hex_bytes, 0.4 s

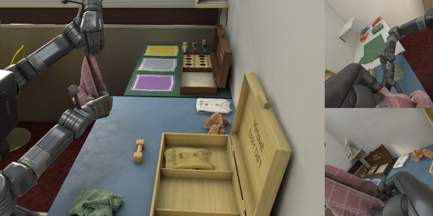R -250 508 1061, -33 12 94, 94 1 33, 19, tips 15 30 124, 21 63 126, 4 64 125, -13 65 121, -27 66 109. L -264 347 1088, -2 100 -6, -6 6 100, 0, tips 14 -45 123, 21 -51 126, 2 -46 125, -13 -47 121, -28 -49 109. Base. Camera 1561, -1 47 88, 100 1 0

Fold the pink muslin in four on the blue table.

7FB7DE82F800800800FC68018288018007BF7F68007C18018007CE8008007C0800800800800800800800FFF800800800800800800800800800800800800800800800800800800
